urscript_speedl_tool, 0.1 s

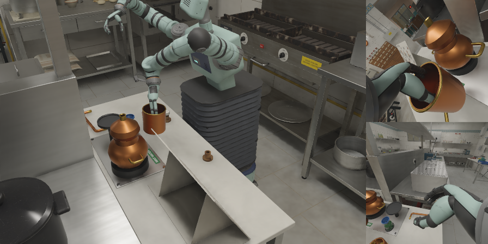R -358 484 1623, 23 75 -62, -94 1 -34, 46, tips 13 10 105, 18 69 105, 3 68 105. L -155 735 1241, 1 100 -5, -14 5 99, 69, tips 12 -5 107, 18 -89 104, 3 -84 107. Base. Camera 927, -2 54 84, 100 3 0

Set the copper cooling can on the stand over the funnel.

speedl(in_tool([-0.013, -0.008, -0.014, 0.00, 0.00, 0.00]), a=5) # right
rq_move(107) # right
set_thumb([0.000, 0.000, 0.000]) # right
set_index([0.000, 0.000, 0.000]) # right
set_middle([0.000, 0.000, 0.000]) # right
speedl(in_tool([-0.003, 0.016, -0.009, 0.00, 0.00, 0.00]), a=5) # left
rq_move(0) # left
set_thumb([0.000, 0.000, 0.000]) # left
set_index([-0.007, 0.010, 0.001]) # left
set_middle([0.000, 0.000, 0.000]) # left
set_base([0.000, 0.000, 0.00])
